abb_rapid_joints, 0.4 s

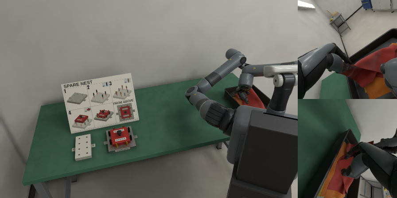R joints 121 23 -102 85 -96 66 -127, 514 114 899, 13 -41 -90, 88 47 -9, 21, tips 17 21 124, 26 72 125, 6 44 75, -13 41 67. L joints 56 48 -28 96 78 -79 -5, 649 128 966, 3 -6 -100, -62 78 -7, 0, tips 15 -41 124, 24 -52 125, 6 -45 63, -14 -43 56. Torso joints 520. Base. Camera -802 129 1778, 73 36 -58, 41 -91 -6
T_ROB_R: MoveAbsJ [121.4,23.4,-101.6,85.5,-95.9,66.4,-127.2], vmax, fine, tool0;
T_ROB_R: g_MoveTo 20.5;
T_ROB_R: Set_thumb [16.6,20.7,123.7];
T_ROB_R: Set_index [25.8,71.5,125.0];
T_ROB_R: Set_middle [5.6,43.9,74.8];
T_ROB_R: Set_ring [-13.1,40.5,66.8];
T_ROB_L: MoveAbsJ [56.4,47.9,-27.6,95.7,78.0,-78.8,-5.2], vmax, fine, tool0;
T_ROB_L: g_MoveTo 0.0;
T_ROB_L: Set_thumb [15.3,-40.6,124.0];
T_ROB_L: Set_index [23.9,-51.7,125.3];
T_ROB_L: Set_middle [5.6,-45.3,63.4];
T_ROB_L: Set_ring [-13.5,-42.5,56.2];
Set_torso [520.5];
Set_base [0.0,0.0,0.0];

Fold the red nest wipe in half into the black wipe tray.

T_ROB_R: MoveAbsJ [120.3,22.2,-101.3,83.9,-96.6,63.8,-137.5], vmax, fine, tool0;
T_ROB_R: g_MoveTo 20.8;
T_ROB_R: Set_thumb [16.7,20.4,123.7];
T_ROB_R: Set_index [25.7,70.9,124.9];
T_ROB_R: Set_middle [5.6,43.9,74.9];
T_ROB_R: Set_ring [-13.3,40.6,67.1];
T_ROB_L: MoveAbsJ [56.5,47.7,-27.8,95.2,77.9,-78.6,-5.5], vmax, fine, tool0;
T_ROB_L: Set_thumb [18.9,-56.4,118.6];
T_ROB_L: Set_index [23.0,-36.2,119.5];
T_ROB_L: Set_middle [5.6,-45.4,63.4];
T_ROB_L: Set_ring [-13.4,-42.4,56.5];
